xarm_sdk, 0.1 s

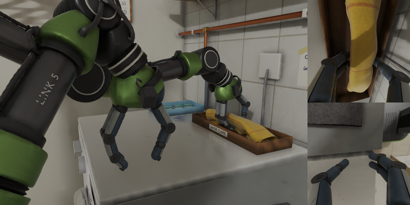R 471 125 86, 0 0 -100, -100 1 0, 45, tips 0 -32 146, 12 31 147, -12 31 147. L 859 344 32, 25 0 -97, 97 1 25, 36, tips 0 38 145, 12 -15 147, -12 -16 147. Base. Camera 363 -229 257, 35 91 -21, 93 -36 -1
right.set_servo_cartesian([470.7, 124.7, 86.3, 179.7, 0.0, -90.3])
right.set_gripper_position(304)
right.move_thumb(0.0, -31.5, 145.5)
right.move_index(11.5, 30.5, 146.6)
right.move_middle(-11.5, 30.8, 146.6)
left.set_servo_cartesian([859.1, 344.2, 32.0, 165.3, 0.3, 90.3])
left.set_gripper_position(246)
left.move_thumb(0.0, 38.4, 145.0)
left.move_index(11.5, -14.7, 147.2)
left.move_middle(-11.5, -15.7, 146.5)
base.move(0.0, 0.0, 0.0)

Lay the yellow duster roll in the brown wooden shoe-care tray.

right.set_servo_cartesian([470.6, 124.6, 86.3, 179.7, 0.0, -90.3])
right.set_gripper_position(306)
right.move_thumb(0.0, -31.4, 145.6)
right.move_index(11.5, 30.4, 146.6)
right.move_middle(-11.5, 31.6, 146.5)
left.set_servo_cartesian([855.6, 344.9, 30.0, 167.9, 0.0, 90.3])
left.set_gripper_position(146)
left.move_thumb(0.0, 25.3, 142.4)
left.move_index(11.5, -2.6, 142.7)
left.move_middle(-11.5, -4.6, 142.4)
